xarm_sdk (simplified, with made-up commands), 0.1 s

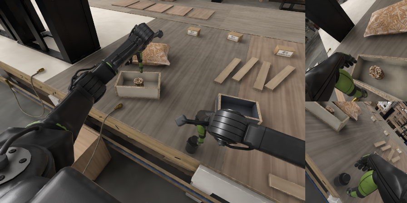R 432 36 146, 0 0 -100, 94 35 0, 66, tips 15 6 125, 21 87 126, 4 87 126, -12 88 122, -27 89 109. L 624 446 199, 0 1 -100, -34 -94 0, 85, tips 15 3 125, 21 -97 126, 4 -97 125, -12 -97 122, -27 -96 107. Camera 93 41 613, 61 34 -72, 49 -87 0
right.set_servo_cartesian([431.8, 35.6, 146.1, 179.8, 0.1, 110.2])
right.set_gripper_position(585)
right.move_thumb(14.9, 6.2, 124.6)
right.move_index(21.2, 87.2, 125.7)
right.move_middle(4.5, 87.2, 125.5)
right.move_ring(-12.2, 87.9, 121.7)
right.move_little(-27.3, 88.7, 109.3)
left.set_servo_cartesian([623.9, 445.6, 198.6, -179.8, 0.3, -20.2])
left.set_gripper_position(754)
left.move_thumb(14.8, 3.2, 124.6)
left.move_index(21.2, -97.0, 125.5)
left.move_middle(3.6, -97.0, 125.3)
left.move_ring(-12.4, -97.2, 121.8)
left.move_little(-27.5, -96.1, 106.5)

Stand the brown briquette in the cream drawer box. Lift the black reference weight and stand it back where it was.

right.set_servo_cartesian([430.5, 34.0, 170.1, 180.0, 0.1, 110.2])
right.set_gripper_position(660)
right.move_thumb(14.9, 1.9, 124.6)
right.move_index(21.2, 91.4, 125.7)
right.move_middle(4.5, 91.9, 125.5)
right.move_ring(-12.2, 91.5, 121.7)
right.move_little(-27.3, 93.1, 107.4)
left.set_servo_cartesian([623.9, 445.8, 198.5, -179.8, 0.3, -20.2])
left.set_gripper_position(753)
left.move_thumb(14.8, 3.1, 124.6)
left.move_index(21.2, -96.9, 125.6)
left.move_middle(3.7, -97.2, 125.3)
left.move_ring(-12.3, -97.8, 121.7)
left.move_little(-28.2, -97.7, 106.3)
